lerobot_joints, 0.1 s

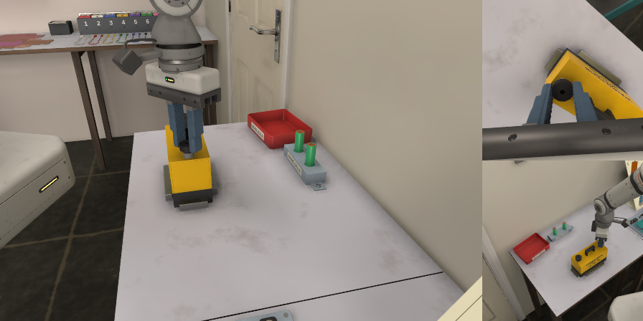R joints -25 16 128 0 36 139, 414 165 938, -1 0 -100, -91 41 0, 25. Torso joints 493. Base. Camera 605 -312 1182, -18 86 -49, 98 20 -1
{"j1.pos": -25.0, "j2.pos": 15.6, "j3.pos": 128.4, "j4.pos": -0.2, "j5.pos": 36.4, "j6.pos": 139.5, "grip.pos": 23, "t1.pos": 493.1, "forward.pos": 0.0, "left.pos": 0.0, "turn_left.pos": 0.0}

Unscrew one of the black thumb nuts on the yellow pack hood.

{"j1.pos": -25.0, "j2.pos": 15.8, "j3.pos": 128.2, "j4.pos": -0.1, "j5.pos": 36.8, "j6.pos": 112.8, "grip.pos": 0, "t1.pos": 493.1, "forward.pos": -0.1, "left.pos": 0.0, "turn_left.pos": 0.0}
